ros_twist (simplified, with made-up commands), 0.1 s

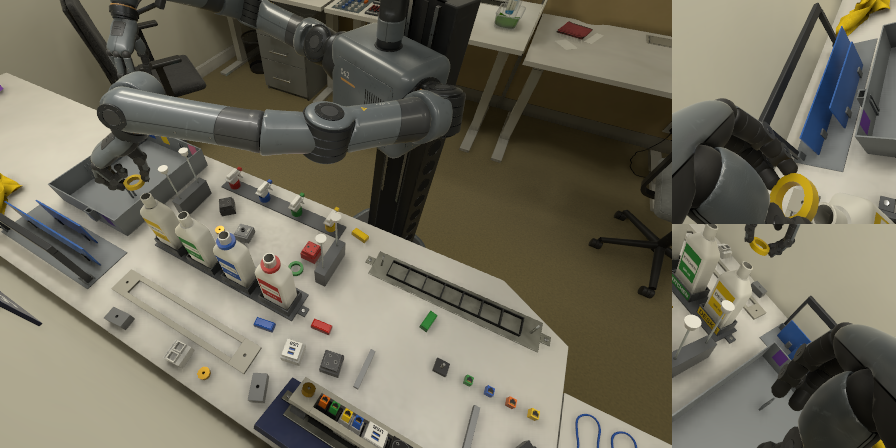R 549 -443 315, -1 0 -100, 76 65 0, 38, tips 17 19 124, 26 74 125, 6 74 125, -13 40 66. L 704 -120 268, 0 0 -100, -94 34 0, 34, tips 17 -20 124, 26 -71 125, 6 -70 125, -14 -43 57. Base. Camera 668 582 794, -37 -48 -79, -79 62 0

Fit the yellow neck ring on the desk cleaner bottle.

right_twist: {linear: {x: 0.000, y: 0.000, z: 0.000}, angular: {x: 0.00, y: 0.00, z: 0.00}}
right_gripper: {position: 0.038}
right_thumb: {thumb_x: 0.000, thumb_y: 0.000, thumb_z: 0.000}
right_index: {index_x: 0.000, index_y: 0.000, index_z: 0.000}
right_middle: {middle_x: 0.000, middle_y: 0.000, middle_z: 0.000}
right_ring: {ring_x: 0.000, ring_y: 0.000, ring_z: 0.000}
left_twist: {linear: {x: -0.002, y: -0.001, z: -0.092}, angular: {x: -0.09, y: 0.02, z: 0.00}}
left_gripper: {position: 0.019}
left_thumb: {thumb_x: 0.000, thumb_y: 0.000, thumb_z: 0.000}
left_index: {index_x: 0.000, index_y: 0.000, index_z: 0.000}
left_middle: {middle_x: 0.000, middle_y: 0.000, middle_z: 0.000}
left_ring: {ring_x: 0.000, ring_y: 0.000, ring_z: 0.000}
cmd_vel: {linear: {x: 0.000, y: 0.000}, angular: {z: 0.00}}
